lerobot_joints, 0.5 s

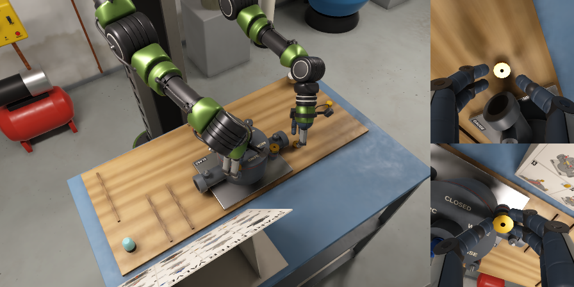R joints -9 41 46 37 -103 69, 651 -63 156, 0 0 -100, 56 -83 0, 17, tips 0 -18 145, 12 16 146, -12 16 146. L joints 2 15 72 27 -56 135, 614 204 61, 0 0 -100, 83 -55 0, 36, tips 0 27 145, 12 -26 146, -12 -26 147. Torso joints 755. Base. Camera 1060 -338 903, -54 28 -79, 52 86 -5
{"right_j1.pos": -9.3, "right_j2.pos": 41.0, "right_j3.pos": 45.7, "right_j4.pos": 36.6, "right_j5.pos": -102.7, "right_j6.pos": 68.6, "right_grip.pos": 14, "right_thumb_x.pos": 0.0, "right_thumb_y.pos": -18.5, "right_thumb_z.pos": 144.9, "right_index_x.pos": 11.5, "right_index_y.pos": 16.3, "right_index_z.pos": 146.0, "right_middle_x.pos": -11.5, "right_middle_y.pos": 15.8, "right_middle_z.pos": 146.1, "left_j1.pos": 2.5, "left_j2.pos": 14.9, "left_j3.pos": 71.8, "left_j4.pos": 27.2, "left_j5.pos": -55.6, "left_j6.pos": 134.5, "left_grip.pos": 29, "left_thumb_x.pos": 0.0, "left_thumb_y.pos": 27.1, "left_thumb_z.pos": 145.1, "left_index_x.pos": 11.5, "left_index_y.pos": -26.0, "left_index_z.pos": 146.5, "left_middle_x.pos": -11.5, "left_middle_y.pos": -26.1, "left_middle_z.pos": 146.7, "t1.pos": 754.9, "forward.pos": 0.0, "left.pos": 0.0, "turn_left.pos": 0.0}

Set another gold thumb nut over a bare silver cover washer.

{"right_j1.pos": -8.7, "right_j2.pos": 31.5, "right_j3.pos": 62.0, "right_j4.pos": 39.2, "right_j5.pos": -85.4, "right_j6.pos": 101.3, "right_grip.pos": 2, "right_thumb_x.pos": 0.0, "right_thumb_y.pos": -13.3, "right_thumb_z.pos": 143.4, "right_index_x.pos": 11.5, "right_index_y.pos": 12.1, "right_index_z.pos": 145.0, "right_middle_x.pos": -11.5, "right_middle_y.pos": 11.4, "right_middle_z.pos": 144.5, "left_j1.pos": 2.5, "left_j2.pos": 14.9, "left_j3.pos": 71.7, "left_j4.pos": 27.2, "left_j5.pos": -55.6, "left_j6.pos": 134.5, "left_grip.pos": 29, "left_thumb_x.pos": 0.0, "left_thumb_y.pos": 26.8, "left_thumb_z.pos": 145.0, "left_index_x.pos": 11.5, "left_index_y.pos": -25.7, "left_index_z.pos": 146.4, "left_middle_x.pos": -11.5, "left_middle_y.pos": -25.5, "left_middle_z.pos": 146.5, "t1.pos": 754.8, "forward.pos": 0.1, "left.pos": 0.1, "turn_left.pos": 0.0}
